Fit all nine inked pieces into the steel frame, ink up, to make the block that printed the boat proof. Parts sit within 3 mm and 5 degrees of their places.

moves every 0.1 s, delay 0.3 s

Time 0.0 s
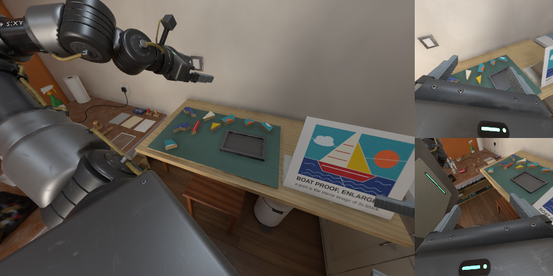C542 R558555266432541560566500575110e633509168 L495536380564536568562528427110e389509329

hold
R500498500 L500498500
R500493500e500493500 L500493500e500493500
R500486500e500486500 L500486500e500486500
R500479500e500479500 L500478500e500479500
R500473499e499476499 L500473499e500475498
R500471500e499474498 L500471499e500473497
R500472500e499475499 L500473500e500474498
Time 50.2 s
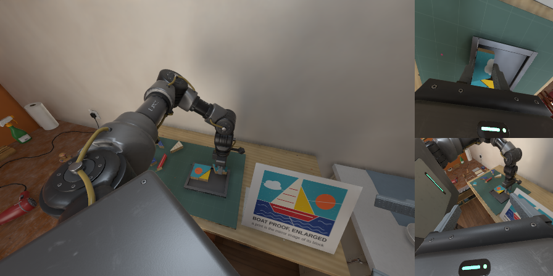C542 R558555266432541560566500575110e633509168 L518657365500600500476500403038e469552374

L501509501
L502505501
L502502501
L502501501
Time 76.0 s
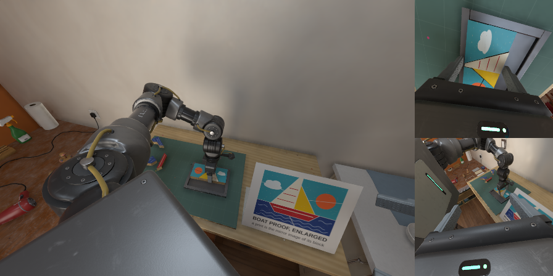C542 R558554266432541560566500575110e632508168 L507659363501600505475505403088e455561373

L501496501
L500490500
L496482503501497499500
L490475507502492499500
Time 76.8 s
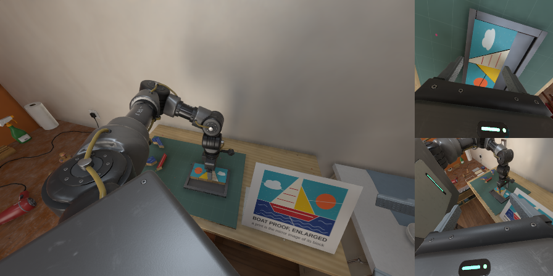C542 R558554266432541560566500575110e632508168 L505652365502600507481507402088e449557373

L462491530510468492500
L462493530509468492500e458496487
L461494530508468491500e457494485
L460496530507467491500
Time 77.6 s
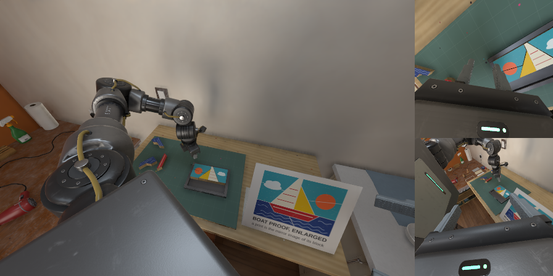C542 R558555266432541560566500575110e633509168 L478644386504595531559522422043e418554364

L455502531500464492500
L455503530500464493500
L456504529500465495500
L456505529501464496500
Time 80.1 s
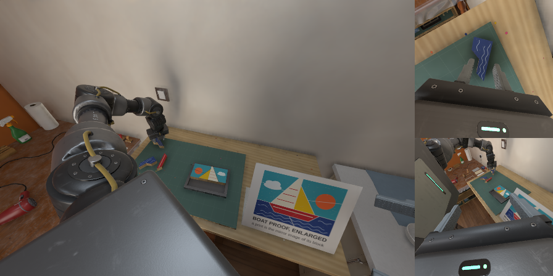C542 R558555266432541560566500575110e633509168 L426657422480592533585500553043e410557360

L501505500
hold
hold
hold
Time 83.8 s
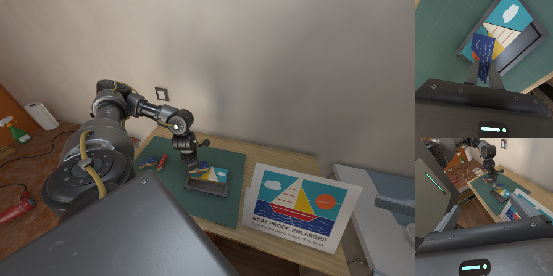C542 R558554266432541560566500575110e633508168 L491647358520597511518508402022e423556367

L525507476496520489500
L518509482497515491500
L513510487499511494500
L507509493
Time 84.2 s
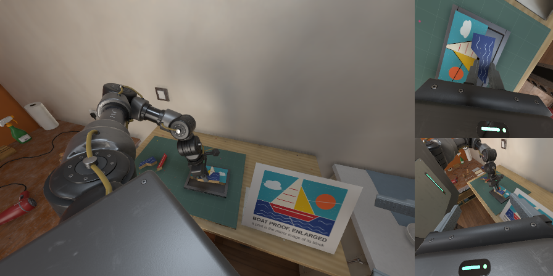C542 R558554266432541560566500575110e633508168 L504649346534594494483500401022e425560367

L503507498
L500504500
L500503500
hold
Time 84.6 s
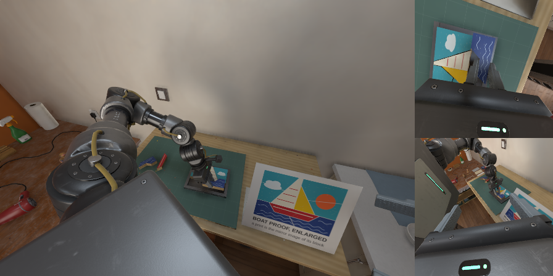C542 R558554266432541560566500575110e633508168 L506653343537592491476500403022e427562367

hold
hold
hold
hold
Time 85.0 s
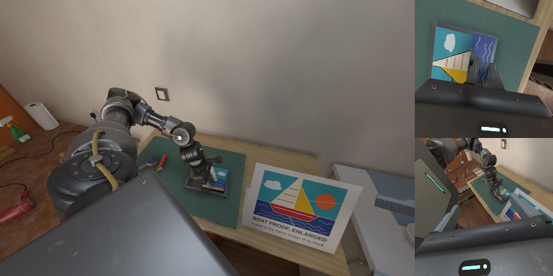C542 R558554266432541560566500575110e633508168 L506653343537592491476500403022e427563367

L499504500
L499507500500501499500
L499508501
L500505502
L500505501
L501505500
L501507500
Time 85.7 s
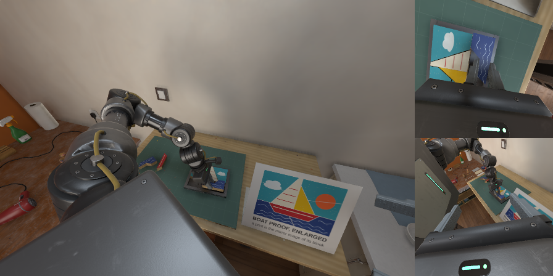C542 R558554266432541560566500575110e633508168 L506656344538592491475500403022e426564367

L500508500
L500507499e504501501
L501506499
L502503498
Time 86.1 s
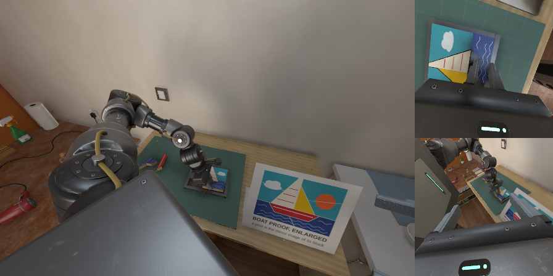C542 R558554266432541560566500575110e633508168 L506658344538592491475500403022e427565367

L502502498
hold
hold
hold
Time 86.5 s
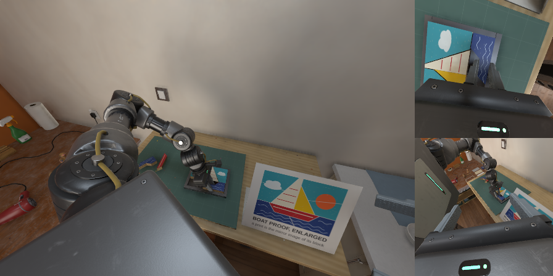C542 R558554266432541560566500575110e633508168 L506660343538592491475500403022e428566367

L500500499500500500510
hold
hold
L500500500
L500497500
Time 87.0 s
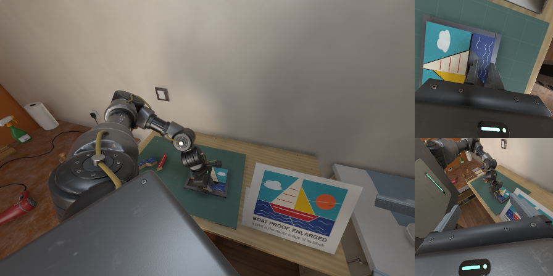C542 R558554266432541560566500575110e633508168 L507660343538592491475500403032e429566367

L500490500
L496482502500499501500
L489475505502496502500
L477474511505493505511
L464476516508489509500
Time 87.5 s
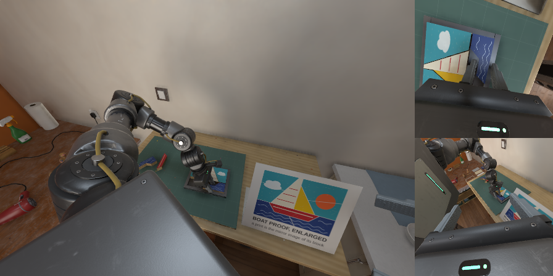C542 R558554266432541560566500575110e633508168 L506657343537592491476500403032e428564367

L454482520510486511500
L450487522511484512500
L448491522511484513500
L446493523510483513500
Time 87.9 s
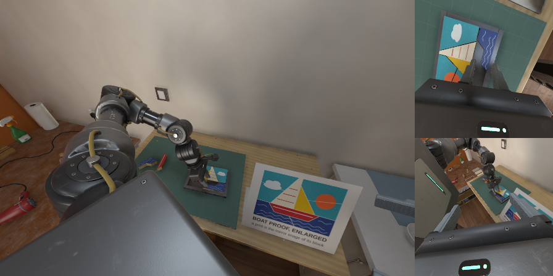C542 R558554266432541560566500575110e633508168 L497649348531595501485506401043e420558365

L444495523509483512500
L442497524508482511500
L440498524506482509500
L440499523504482505500
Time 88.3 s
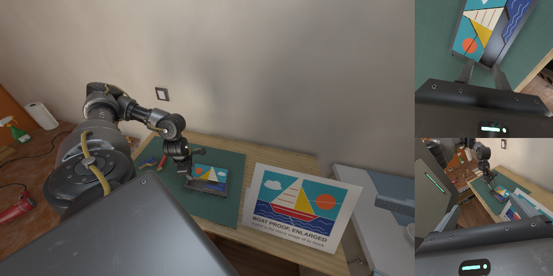C542 R558554266432541560566500575110e633508168 L478645356514597519505518402043e413555362

L441501522502483501500
L442502521500483497500e446491452
L444503521498484493500
L446504520497485488500
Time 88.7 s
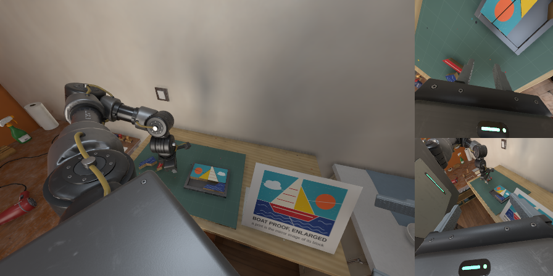C542 R558554266432541560566500575110e633508168 L453645366499596527527526407043e398552352

L447506520497486485500
L447507520496486483500e466499448
L451508520496487482500e477503458
L458509518497488484500e485507470
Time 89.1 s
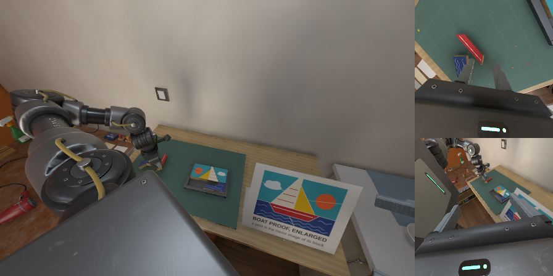C542 R558554266432541560566500575110e633509168 L435646373505597524546519413043e380550332

L467511514499491487500e492505484
L478512510500494492500e496507491
L487511506500496496500e499506497
L495509502e501505502
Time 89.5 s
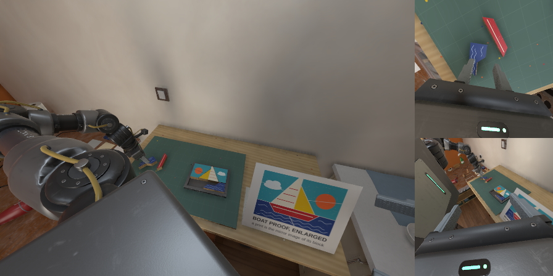C542 R558554266432541560566500575110e633508168 L418649380522595522562504422043e374551320

L499505500
L501504500
hold
L500501500
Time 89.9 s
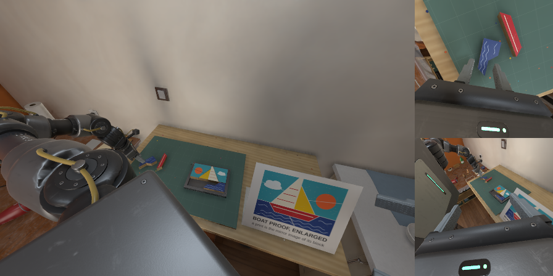C542 R558555266432541560566500575110e633508168 L413654382526594522566500425043e374553319

hold
hold
L500505499
L500510499500501500500
L500515499
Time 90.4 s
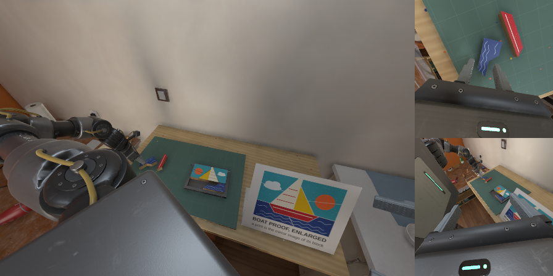C542 R558555266432541560566500575110e633509168 L413655382526594522566500425043e374554320

L500516499
L500514500
L500510500
L500505500
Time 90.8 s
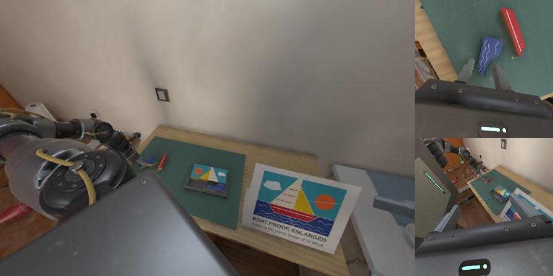C542 R558555266432541560566500575110e633509168 L413660381526594522565500424043e375555322

L500502499
L500501499
hold
hold
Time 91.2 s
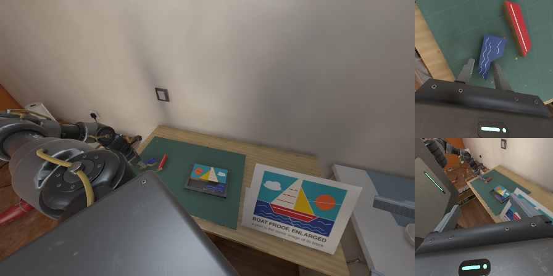C542 R558555266432541560566500575110e633509168 L413663382526594522565500424043e376556323

L500500500500500500460
L500500500500500500460
L500500500500500500460
L500499500500500500468
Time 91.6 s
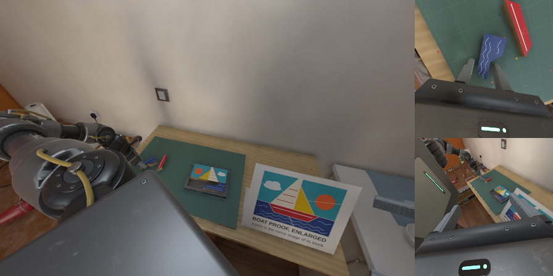C542 R558555266432541560566500575110e633509168 L413663381526594522565500424043e376556323

hold
hold
hold
hold
L500493500
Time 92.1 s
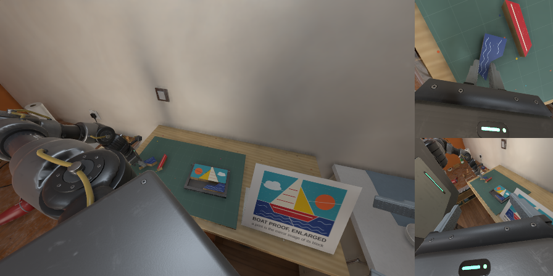C542 R558555266432541560566500575110e633509168 L413663381526594522565500424022e376556323

L501486499500499500500e496497493
L505477497499495501500e494495489
L512474494498490504500
L520475491497483507500
L528479488497477509500
L534484487498472509500
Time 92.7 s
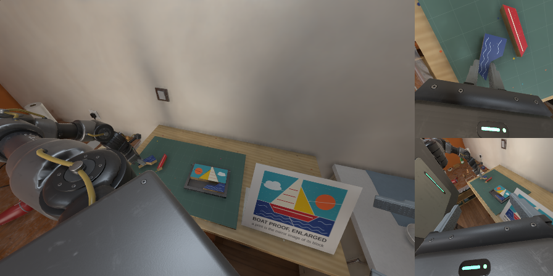C542 R558555266432541560566500575110e633509168 L414656381524594523568500427022e374554320

L537487486500469508500
L540490484502467504500
L544492482503466500500
L548494480502464495500
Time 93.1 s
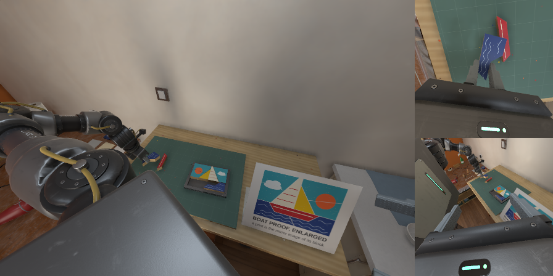C542 R558554266432541560566500575110e633508168 L426648376504597525589508455022e378551328

L551495480502463491500
L552497479501462488500
L552499479500463487500
L551500479498463487500
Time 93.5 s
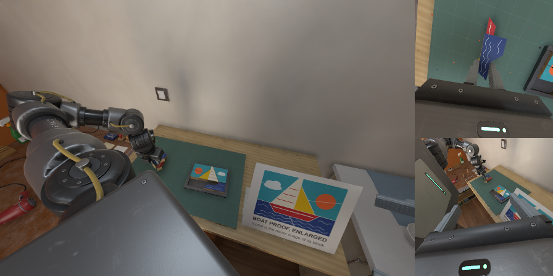C542 R558554266432541560566500575110e633508168 L441645369497596528600506493022e391552345

L550501479497463488500e560503540
L549502479496464492500e572501541
L547503479495464496500e584494539
L544504480495465501500e595490533
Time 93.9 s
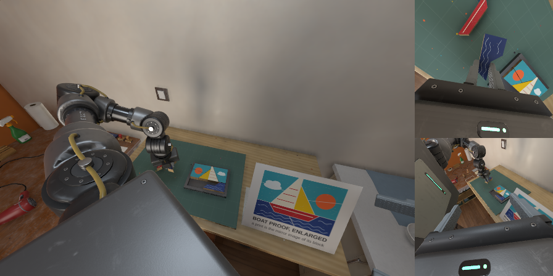C542 R558554266432541560566500575110e633508168 L462645360500597526588488545022e410554360

L539504483496467505500e594485525
Re500499501 L535505485497470509500e593485514
L531506486497473511500e585489505
L526506487499477511500e573496499
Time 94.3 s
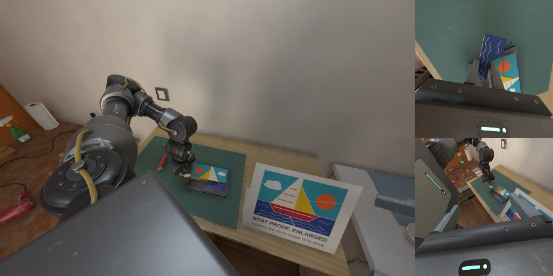C542 R558555266432541560566500575110e633508168 L479647353491598518560491579022e444551373

Re499499500 L520507488500481510500e559498495
L514509490501486508500e545501495
L510510493501490505500e533500495
L505508496500494503500
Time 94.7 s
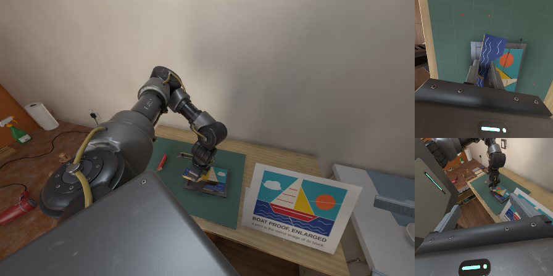C542 R558555266432541560566500575110e632508168 L488649349474596511536499593022e472549373

L502506498
L500505499
hold
hold
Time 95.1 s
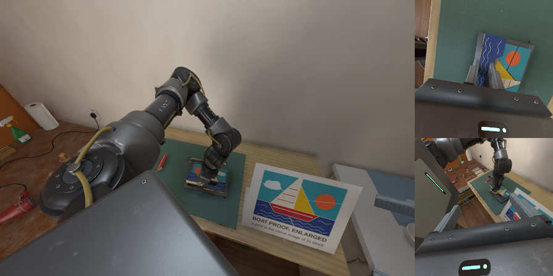C542 R558555266432541560566500575110e632508168 L492653346466594508524500597022e481549372

hold
L500500500
hold
hold
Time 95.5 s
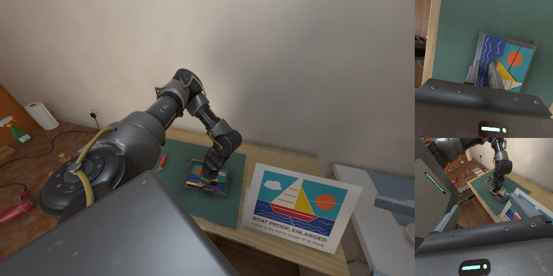C542 R558555266432541560566500575110e632508168 L492654346467594508524500597022e481550372

hold
L499501500
L499503500
L499506500501501500500
L500507501
L502507502
L504505503
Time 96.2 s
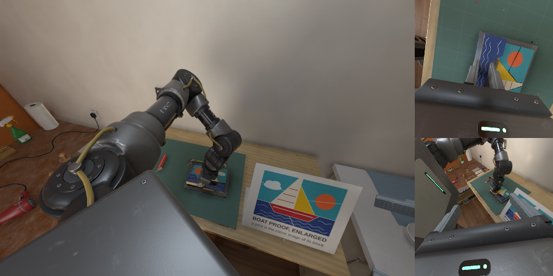C542 R558555266432541560566500575110e632508168 L492655346467594509525500597022e481551372

L503505502
L502505501
L500506500
L500507500
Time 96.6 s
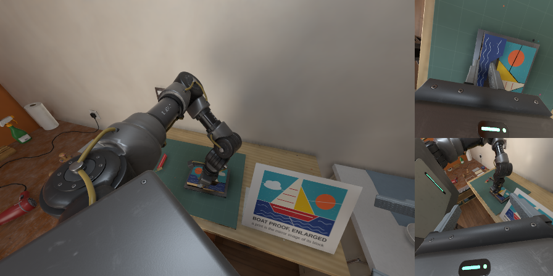C542 R558555266432541560566500575110e632508168 L493657347467594509525500597022e482553371

L499508499
L499507499
L498504498
hold
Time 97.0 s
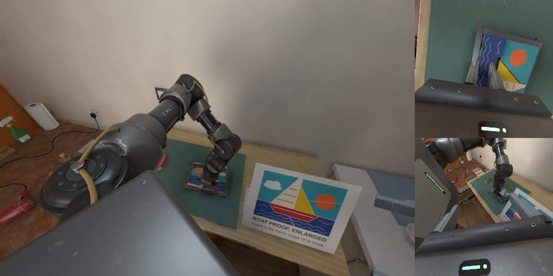C542 R558555266432541560566500575110e632508168 L493660347467594509525499597022e483555371

L498500498
L499500499
hold
L499500500499500500500
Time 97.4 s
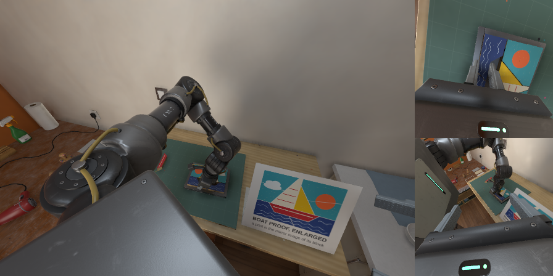C542 R558555266432541560566500575110e632508168 L492661347467594509525499597022e483556371

hold
hold
hold
L500500499500500500510
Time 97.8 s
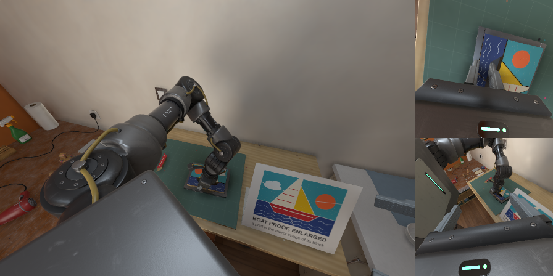C542 R558555266432541560566500575110e632508168 L492661347467594508525500597022e482556371

hold
hold
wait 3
L500496500
L500490501
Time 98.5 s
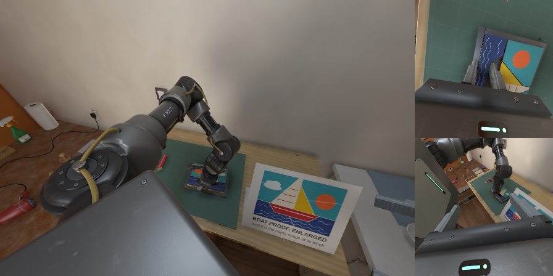C542 R558555266432541560566500575110e632508168 L492661346467594509525500597032e482556371

L497483503500502498500
L493477506499505496500
L487475510499511492509
L483479515500516488500
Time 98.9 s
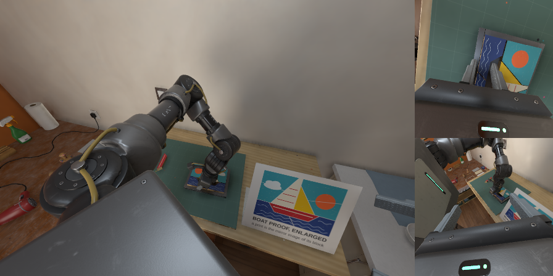C542 R558555266432541560566500575110e632508168 L492658347468594509525500597032e481553371

L479485518502520486500
L476489521503522486500
L474491523505524489500
L470492526507526492500e409510482
